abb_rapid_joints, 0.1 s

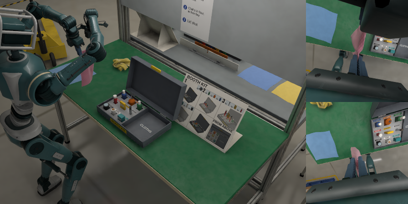R joints 116 15 -91 73 -64 104 63, 470 -41 1163, -6 1 -100, -2 -100 -1, 10. L joints 127 9 -93 95 -62 90 -96, 370 -39 1162, 15 1 -99, -1 -100 -1, 3. Torso joints 391. Base. Camera -404 -1425 2094, 54 54 -65, 71 -70 1
T_ROB_R: MoveAbsJ [115.8,14.8,-91.0,73.3,-63.8,103.5,62.9], vmax, fine, tool0;
T_ROB_R: g_MoveTo 9.5;
T_ROB_L: MoveAbsJ [127.5,8.9,-92.7,94.9,-61.8,89.9,-95.5], vmax, fine, tool0;
T_ROB_L: g_MoveTo 2.9;
Set_torso [391.3];
Set_base [0.0,0.0,0.0];

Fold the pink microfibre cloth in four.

T_ROB_R: g_MoveTo 7.0;
T_ROB_L: g_MoveTo 3.5;
Set_base [0.0,-14.9,0.1];
